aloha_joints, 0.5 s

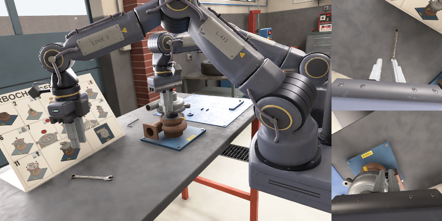R joints -19 71 58 65 117 -91 -87, 446 162 137, -1 0 -100, 32 95 0, 9. L joints -6 45 -63 65 26 75 -21, 509 481 138, 0 -1 -100, 43 -90 1, 22. Torso joints 516. Base. Camera -54 775 394, 61 -73 -32, -78 -61 -10
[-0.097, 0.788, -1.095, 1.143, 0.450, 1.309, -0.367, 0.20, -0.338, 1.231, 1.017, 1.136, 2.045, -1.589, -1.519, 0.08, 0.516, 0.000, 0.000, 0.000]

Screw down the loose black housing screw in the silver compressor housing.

[-0.098, 0.788, -1.095, 1.143, 0.450, 1.309, -0.366, 0.20, -0.400, 1.183, 0.868, 1.101, 2.158, -1.526, -0.421, 0.06, 0.516, 0.000, 0.000, 0.000]
